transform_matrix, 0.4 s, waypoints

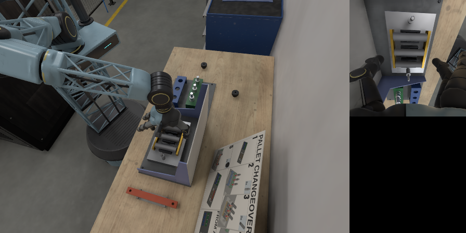R 731 -40 116, -3 -1 -100, -94 -34 3, 129, tips 0 -75 176, 30 124 157, 0 77 178, -30 124 158. Camera 1067 -304 849, -41 38 -83, 79 61 -11
matrix: 0.341 -0.939 -0.032 0.731 -0.940 -0.341 -0.010 -0.040 -0.002 0.034 -0.999 0.116; gripper: 0.129; thumb: 0.000 -0.075 0.176; index: 0.030 0.124 0.157; middle: 0.000 0.077 0.178; ring: -0.030 0.124 0.158

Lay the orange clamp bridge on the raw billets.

matrix: 0.341 -0.940 -0.023 0.732 -0.940 -0.341 -0.005 -0.047 -0.003 0.023 -1.000 0.127; gripper: 0.117; thumb: 0.000 -0.070 0.176; index: 0.030 0.125 0.157; middle: 0.000 0.068 0.178; ring: -0.030 0.124 0.157
